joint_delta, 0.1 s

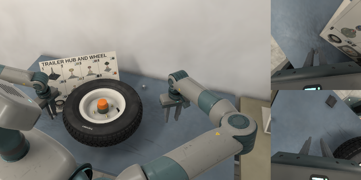R joints 96 38 -106 96 -86 77 15, 635 -221 158, -1 0 -100, -67 75 0, 39. L joints 81 71 -106 130 -109 73 -31, 415 369 58, 0 0 -100, 100 -6 0, 18. Torso joints 746. Base. Camera -66 -404 1086, 61 33 -72, 49 -87 1

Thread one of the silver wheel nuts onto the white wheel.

L559506545507584563502482 B500500500
